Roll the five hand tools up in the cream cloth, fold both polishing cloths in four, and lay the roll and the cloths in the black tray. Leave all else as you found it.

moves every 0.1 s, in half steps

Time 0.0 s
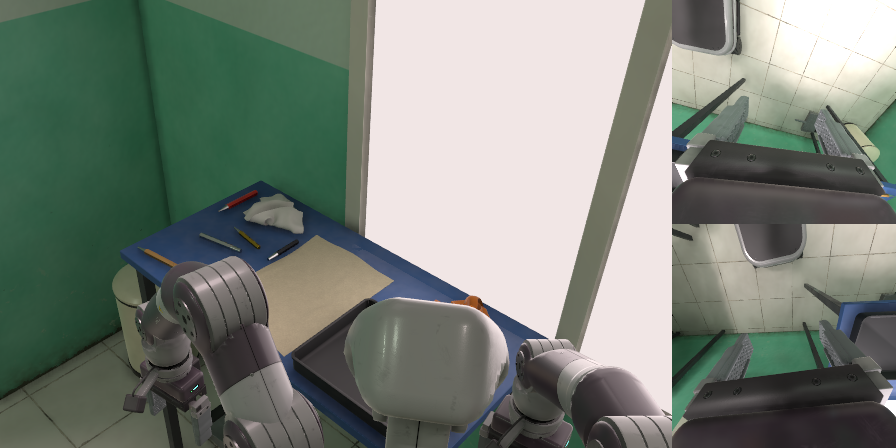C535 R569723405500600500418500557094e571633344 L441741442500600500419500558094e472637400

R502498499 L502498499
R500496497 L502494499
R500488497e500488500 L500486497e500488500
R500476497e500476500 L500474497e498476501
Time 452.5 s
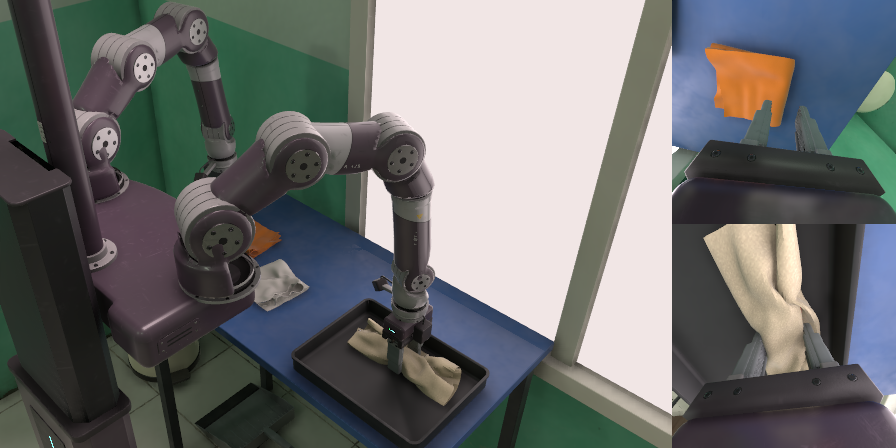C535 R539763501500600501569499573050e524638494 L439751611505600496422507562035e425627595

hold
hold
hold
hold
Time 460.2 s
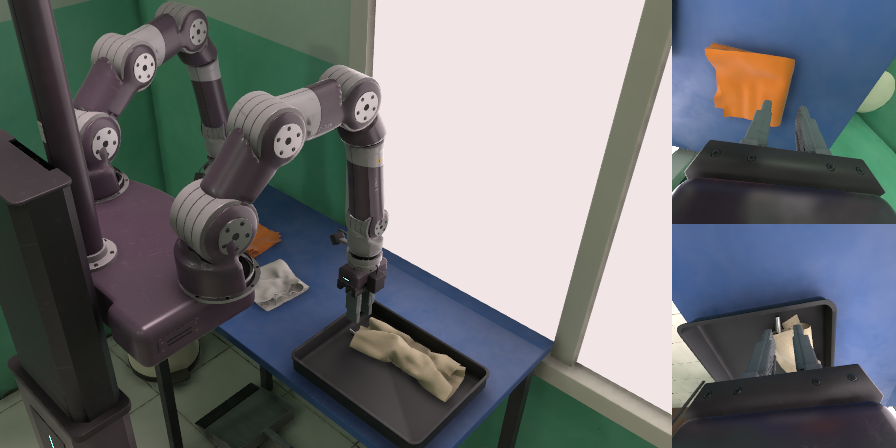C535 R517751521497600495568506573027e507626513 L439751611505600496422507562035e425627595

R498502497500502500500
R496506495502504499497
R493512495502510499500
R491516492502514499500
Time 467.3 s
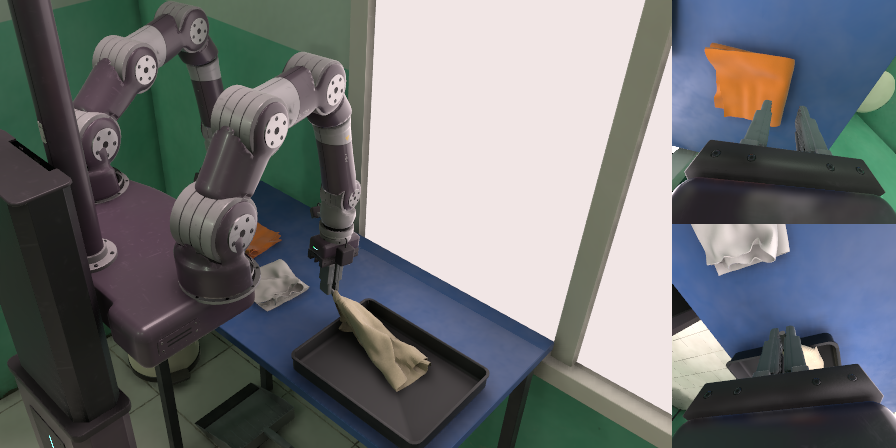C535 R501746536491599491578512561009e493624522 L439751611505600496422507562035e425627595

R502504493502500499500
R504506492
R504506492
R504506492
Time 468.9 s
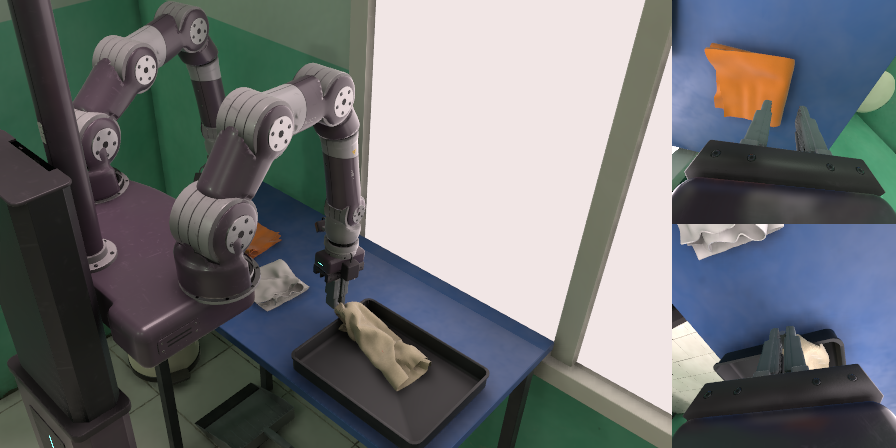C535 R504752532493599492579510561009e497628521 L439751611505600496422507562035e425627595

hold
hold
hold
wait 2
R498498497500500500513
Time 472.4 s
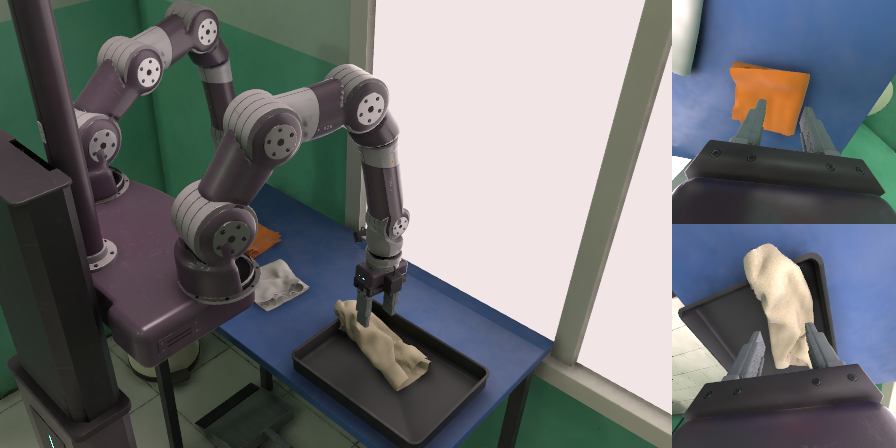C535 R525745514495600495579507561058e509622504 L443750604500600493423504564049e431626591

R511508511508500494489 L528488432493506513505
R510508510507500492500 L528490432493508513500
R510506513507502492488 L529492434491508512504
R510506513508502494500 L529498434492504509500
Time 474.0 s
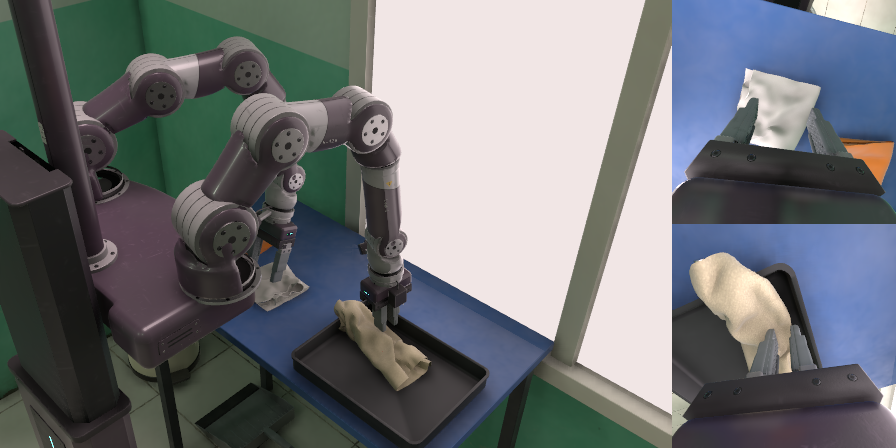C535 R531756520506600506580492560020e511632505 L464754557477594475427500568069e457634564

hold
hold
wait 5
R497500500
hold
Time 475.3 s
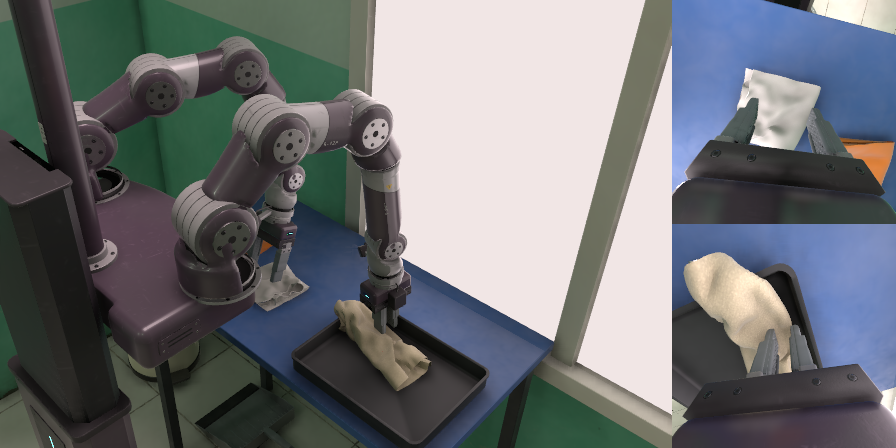C535 R531758520506600506580492560020e512633506 L464754557477594475427500568069e457634564

R497508500
R497508500
R497510500
R497498500
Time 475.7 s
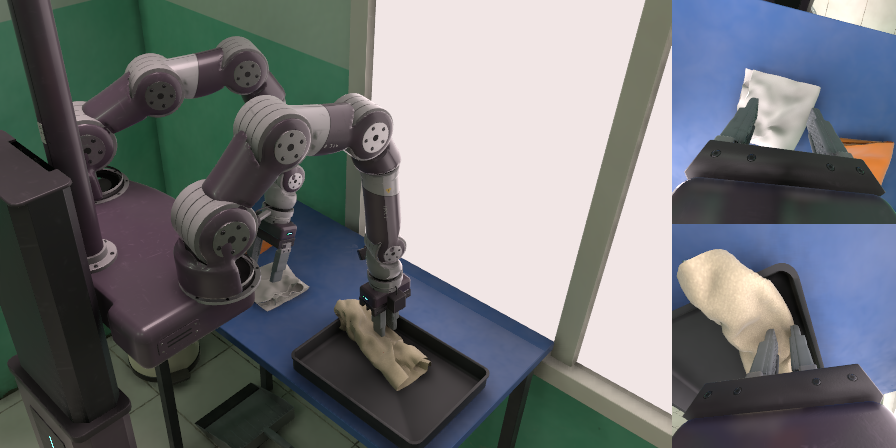C535 R531759520506600506580492560020e512635506 L463754557477594475427500568069e457634564

hold
R500498500
hold
hold
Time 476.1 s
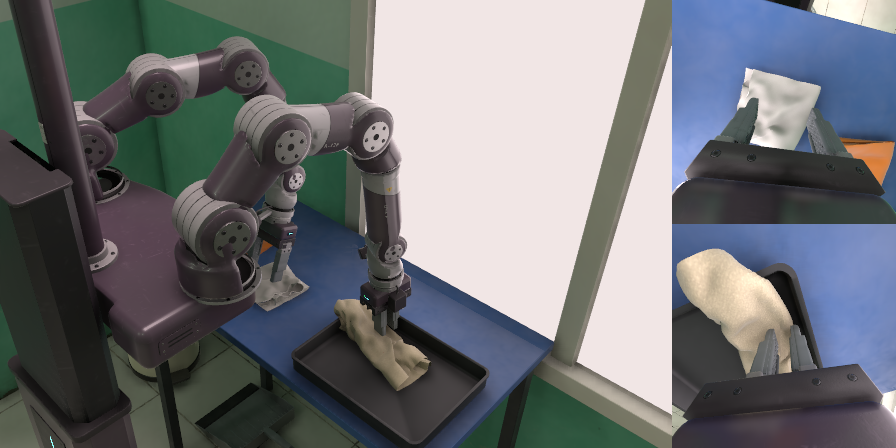C535 R531759520506600506580492560020e512635506 L464754557477594475427500568069e457634564

hold
hold
R498496501500498500496
R500492503500498500493
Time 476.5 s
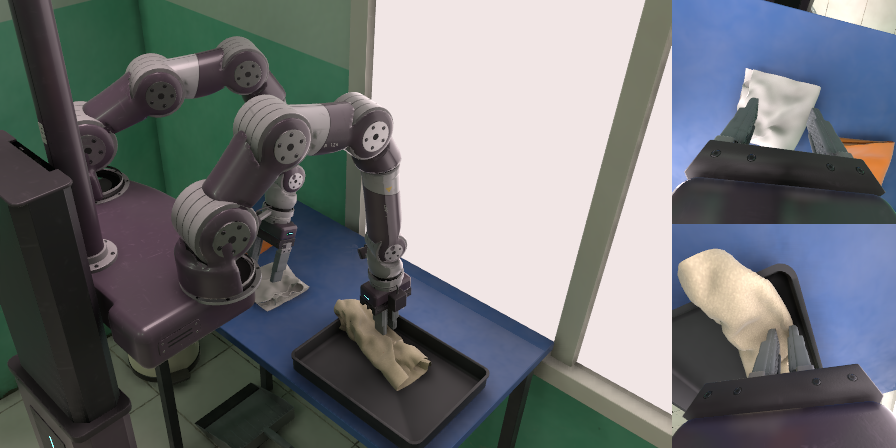C535 R531758521506600506579492560013e512635506 L464754557477594475427500568069e457634564

R502492503
R504496505
hold
hold
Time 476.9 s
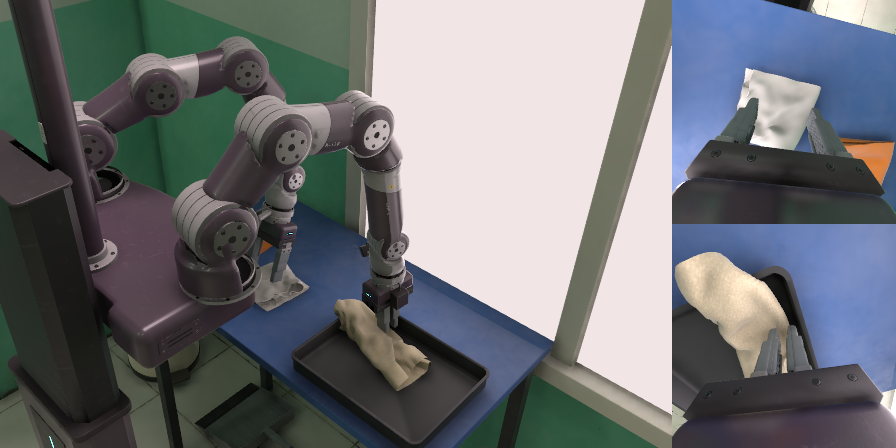C535 R532758521506600506579492560013e512634506 L464754557477594475427500568069e457634564

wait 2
R497500500
R497502500
R497504500
R497508500
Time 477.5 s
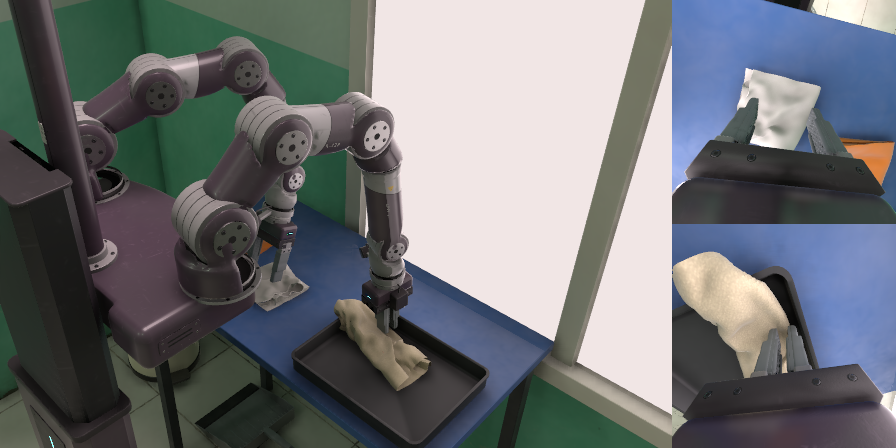C535 R532759521506600506579492560013e512635507 L464754557477594475427500568069e457634564

R497508500
R499508498
R499508498503500500500
R497508500
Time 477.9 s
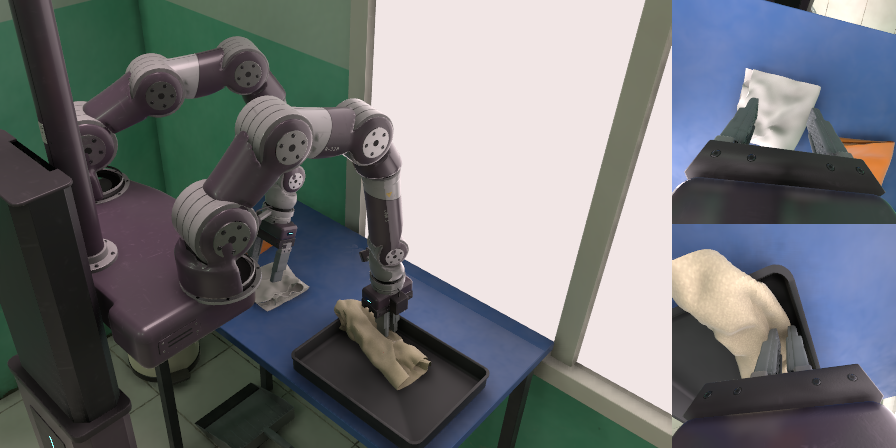C535 R532761521506600507579492560013e512637506 L464754557477594475427500568069e457634564

R497504500
R497504500
hold
hold
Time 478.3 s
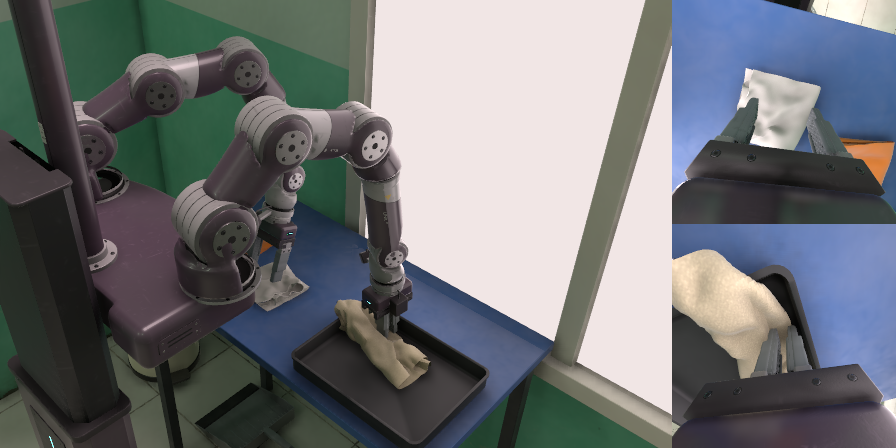C535 R532762522505600507579491560013e512639506 L464754557477594475427500568069e457634564

hold
hold
hold
hold
hold
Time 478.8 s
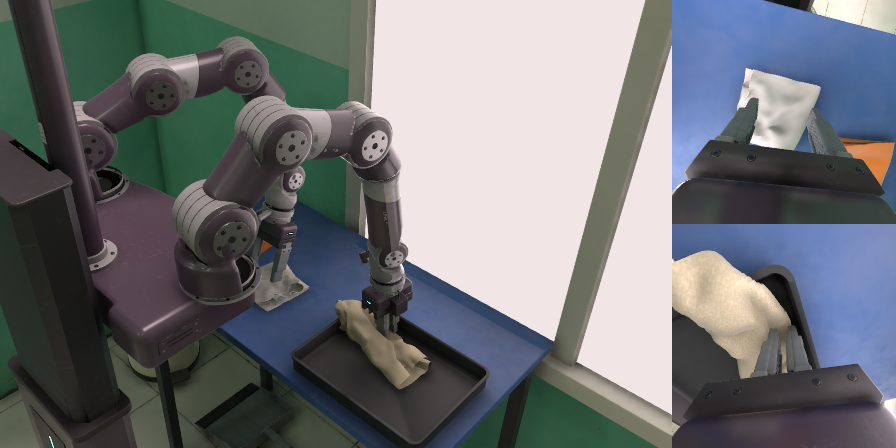C535 R532762522506600507579491560013e512639506 L464754557477594475427500568069e457634564

hold
hold
hold
hold
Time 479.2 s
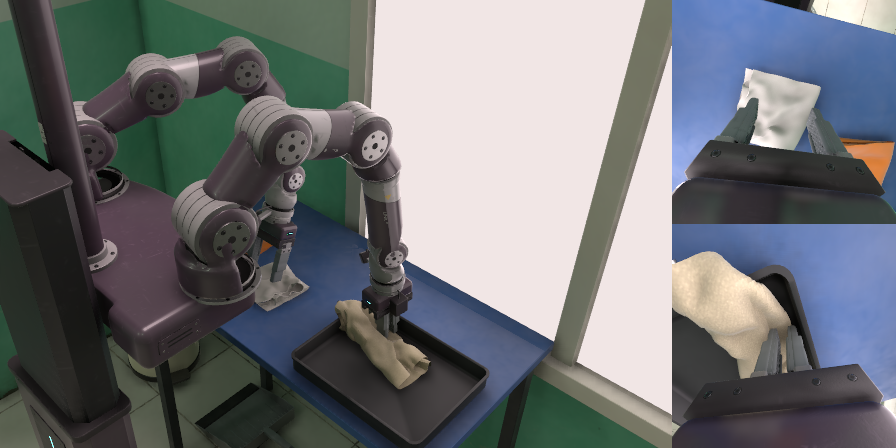C535 R532762522506600507579491560013e512639506 L464754557477594475427500568069e457634564

hold
hold
hold
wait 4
L499502498
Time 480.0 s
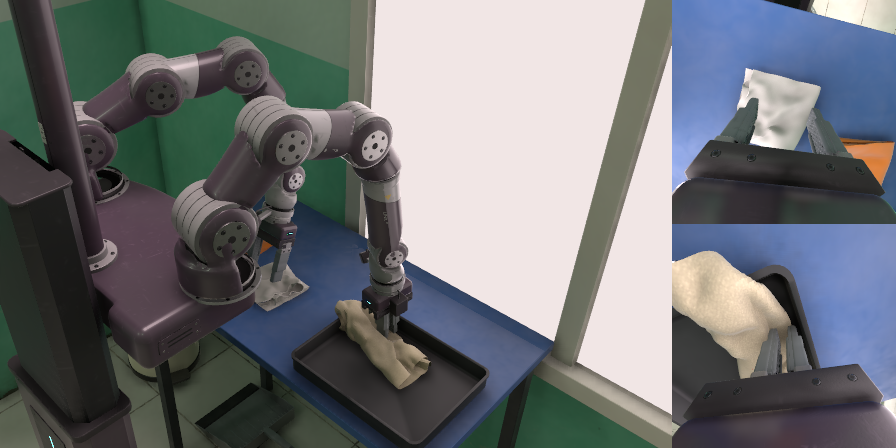C535 R532762522506600507579491560013e512639506 L464754557477594475427500568069e457634564

L499508496
L499514493
L501518492
L501516492
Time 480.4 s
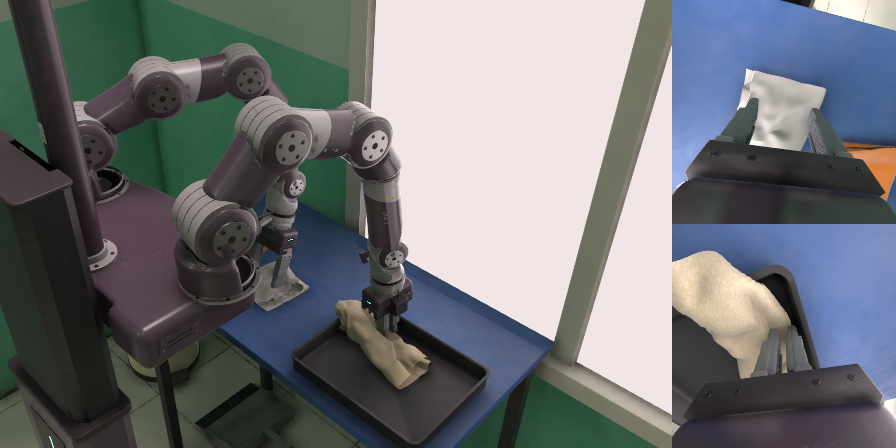C535 R532762522506600507579491560013e512639506 L464758556477594475427500568069e459637563

L501510494
hold
hold
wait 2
L497500500
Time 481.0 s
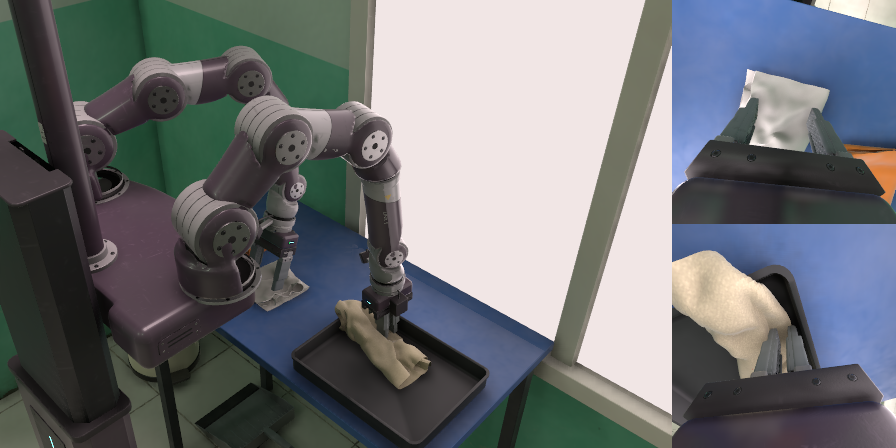C535 R532762522506600507579491560013e512639506 L464759555477594475427500568069e459638563

L497502500
L497504500
L497506500
L497508500
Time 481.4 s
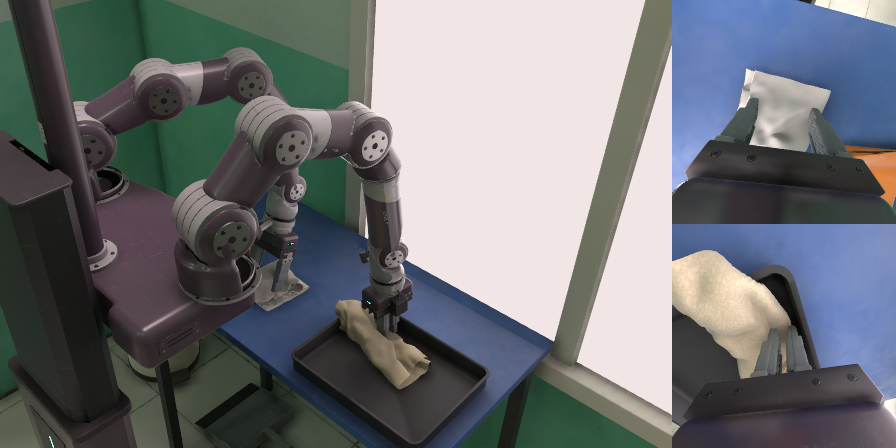C535 R532762522506600507579491560013e512639506 L464760555477594475427500568069e459639563

L499510498
L499510498
L497510500
L497508500
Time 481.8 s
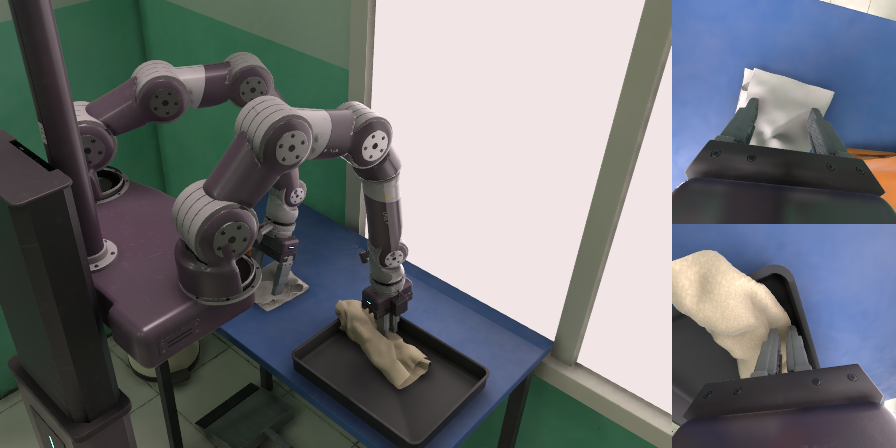C535 R532762522506600507579491560013e512639506 L464762555477594475427500568069e460641563

L497506500
L497498500
hold
hold
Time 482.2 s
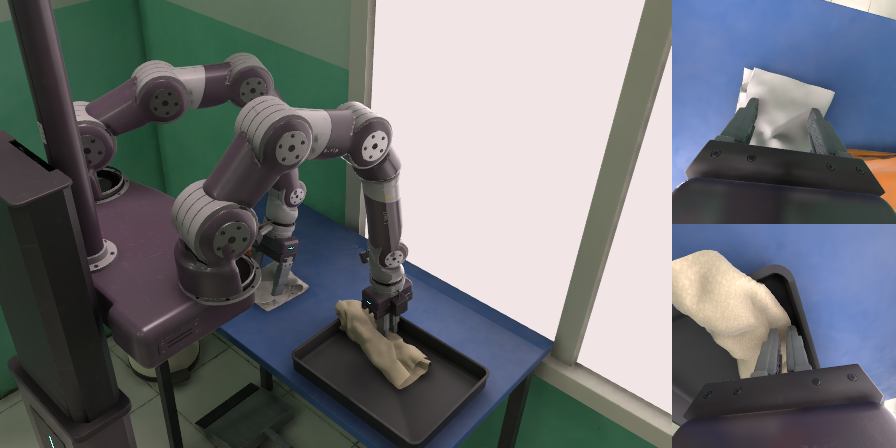C535 R532762521506600507579491560013e512639506 L464762555477594475427500568069e460641563

hold
hold
hold
hold
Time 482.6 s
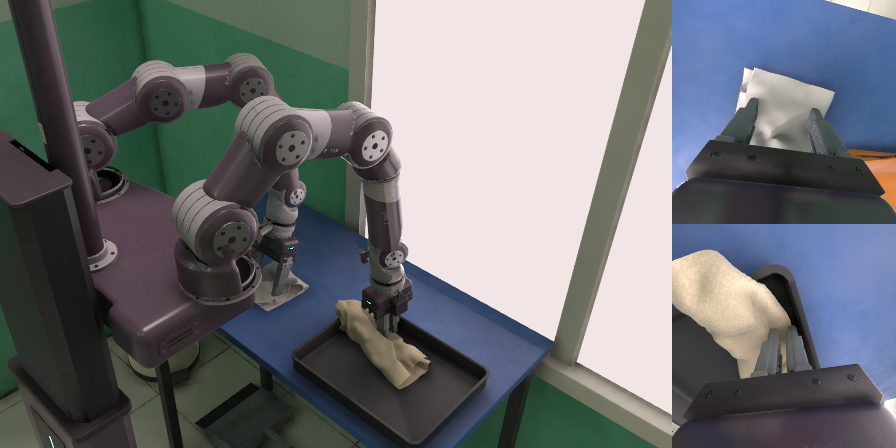C535 R532762522506600507579491560013e512639506 L464762555477594475427500568069e460641563

hold
hold
L497500500
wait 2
L496502498
L492500496
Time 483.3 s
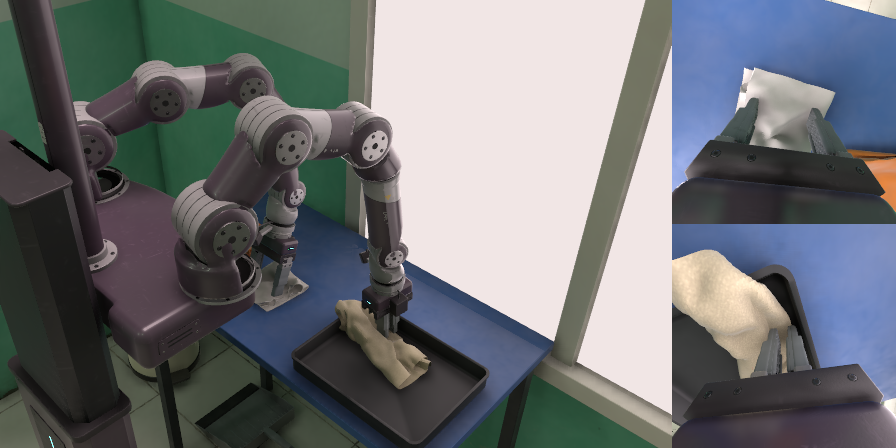C535 R532762522506600507579491560013e512639506 L464763555477594475427500568069e460642563

L487500493
L479500489
L475496487
L476496486
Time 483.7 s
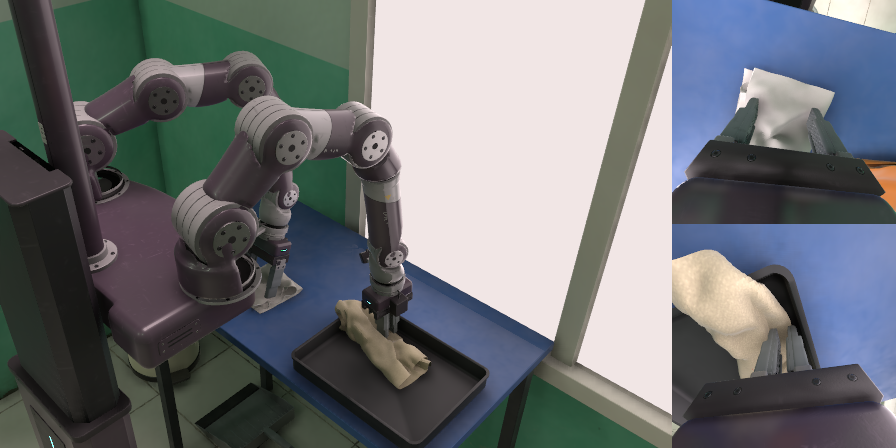C535 R532762522506600507579491560013e512639506 L460762553477594475427500568069e459640562

L475496484
L473494485
L475496487
L472500487
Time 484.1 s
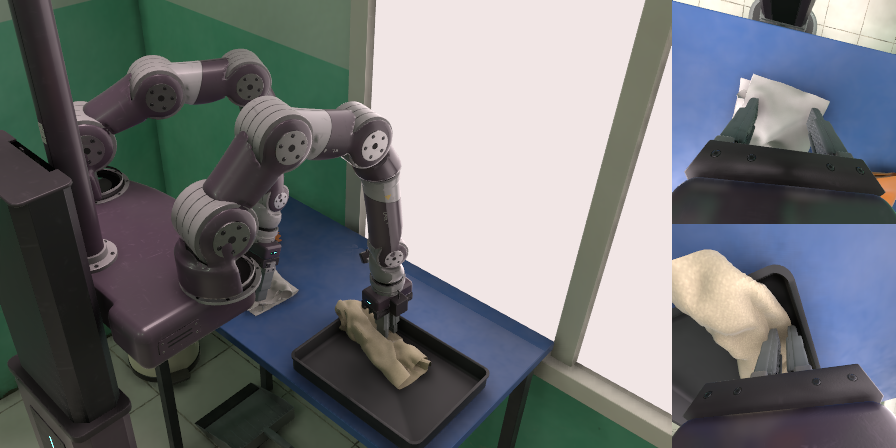C535 R532762522506600507579491560013e512639506 L455762550477594475427500568069e459639561

L473500488
L470500491
L469502499
L468502505
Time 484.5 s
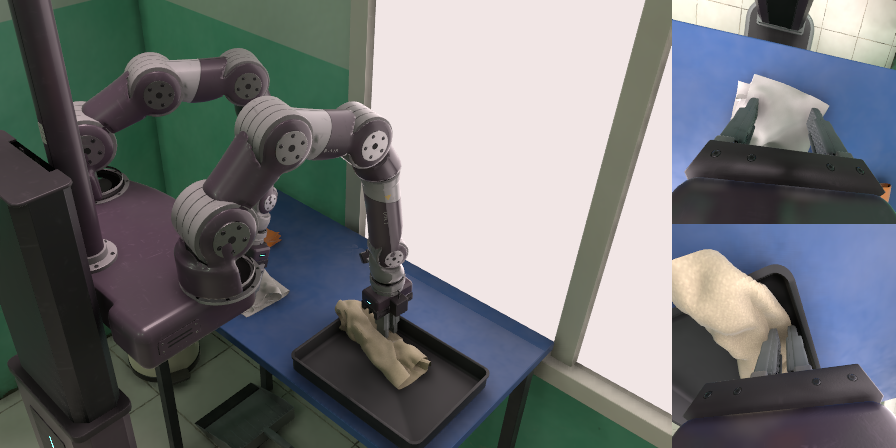C535 R532762521505600507579491560013e512639506 L449762549477594475427500568069e458639562

L472500509
L473500514
L475500517
L475500517
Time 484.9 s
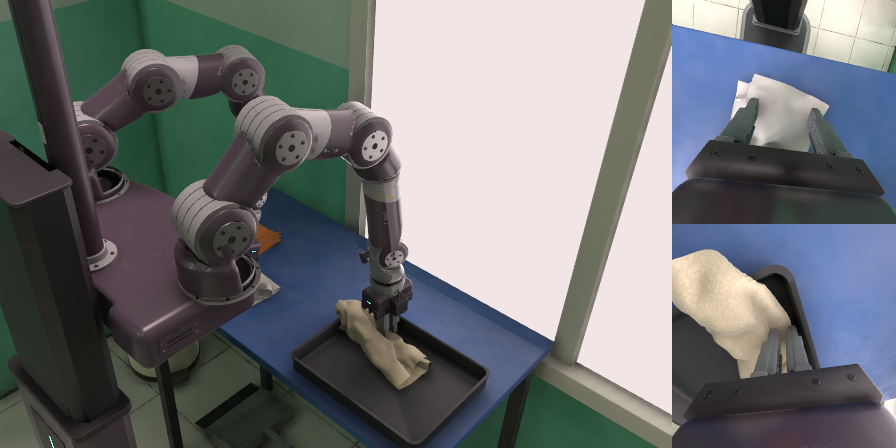C535 R532762522506600507579491560013e512639506 L444762552477594475427501568069e455639566

L475500520
L476500518
L476500518
L476500518
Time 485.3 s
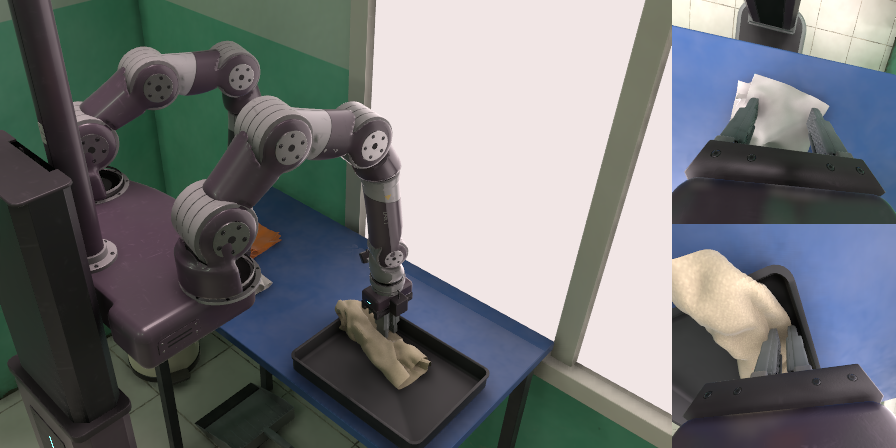C535 R532762522506600507579491560013e512639506 L439762556477594475427501568069e452639571

L476500518
L475502517
L475502517
L476500518
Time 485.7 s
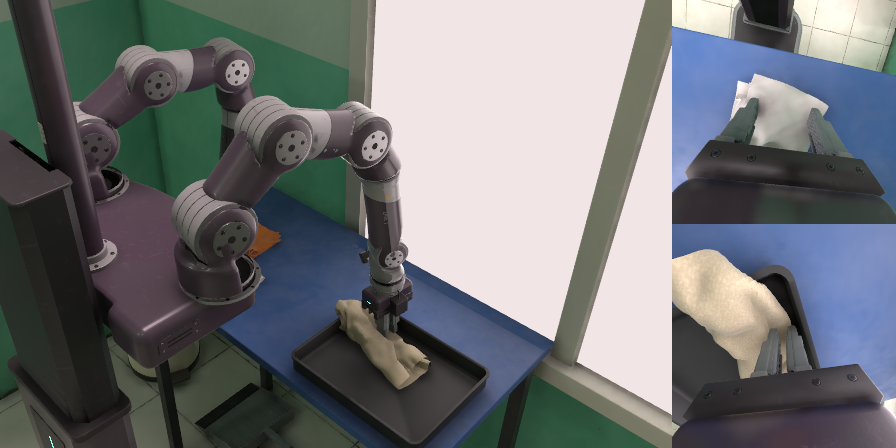C535 R532762522506600507579491560013e512639506 L434762561477594474427501568069e449639576

L476500518
L476502518
L476502518
L475500517
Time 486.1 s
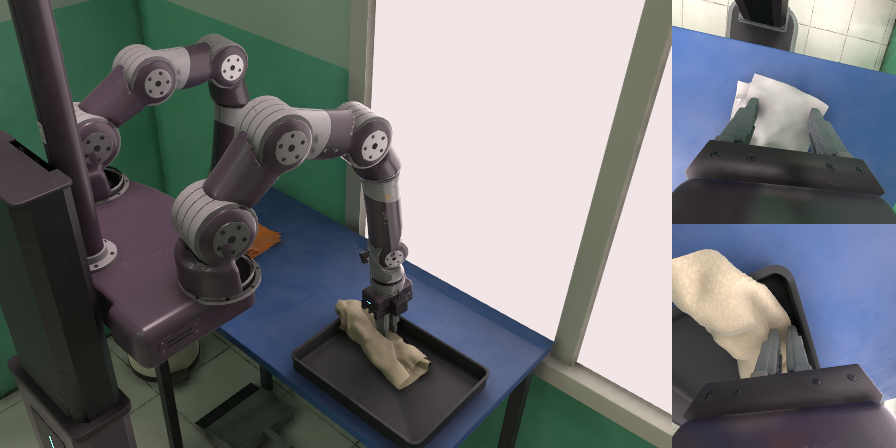C535 R532762522506600507579491560013e512639506 L429762565477594474427501568069e445639582

L477500516
L478502517
L481502515
L486500508
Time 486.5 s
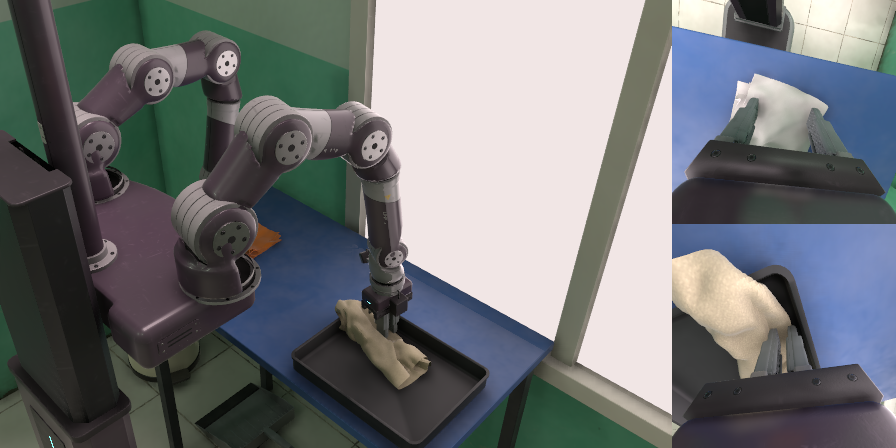C535 R532762522506600507579491560013e512639506 L425762569477594475427501568069e441639586

L492500503
hold
hold
hold
hold
